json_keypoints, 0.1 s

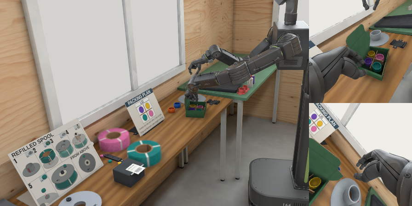R 613 -91 238, 26 0 -97, 97 0 26, 18, tips 13 24 105, 20 55 105, 5 55 106, -8 34 56, -18 33 50. L 575 118 135, -25 -30 -92, -75 66 -1, 16, tips 13 -25 104, 20 -54 105, 5 -54 105, -8 -34 55, -18 -33 50. Base. Camera 306 1891 871, 27 -88 -38, -96 -26 -7
{"right": {"points": [581.8, -91.2, 354.0, 594.4, -91.4, 233.1, 631.4, -91.4, 243.0], "thumb": [12.5, 23.8, 104.6], "index": [20.3, 54.9, 105.4], "middle": [5.1, 54.5, 105.5], "ring": [-7.9, 33.5, 55.6], "little": [-18.1, 32.8, 49.8]}, "left": {"points": [604.3, 154.0, 245.8, 561.2, 130.0, 134.9, 588.3, 106.2, 135.4], "thumb": [12.9, -25.0, 104.3], "index": [19.7, -53.9, 105.0], "middle": [5.4, -53.6, 105.5], "ring": [-8.2, -33.6, 55.5], "little": [-18.0, -32.7, 50.2]}, "base": [0.0, 0.0, 0.000]}

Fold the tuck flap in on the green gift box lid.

{"right": {"points": [581.7, -91.3, 354.0, 594.2, -91.6, 233.1, 631.5, -91.6, 243.1], "thumb": [12.6, 23.6, 104.6], "index": [20.3, 55.0, 105.4], "middle": [5.0, 54.6, 105.5], "ring": [-7.9, 33.6, 55.7], "little": [-17.9, 32.9, 49.2]}, "left": {"points": [621.0, 179.8, 248.8, 572.1, 141.3, 144.6, 603.1, 122.8, 143.2], "thumb": [13.0, -24.7, 104.4], "index": [19.7, -54.0, 105.0], "middle": [5.4, -53.0, 105.0], "ring": [-8.2, -34.2, 55.2], "little": [-17.6, -32.2, 49.8]}}
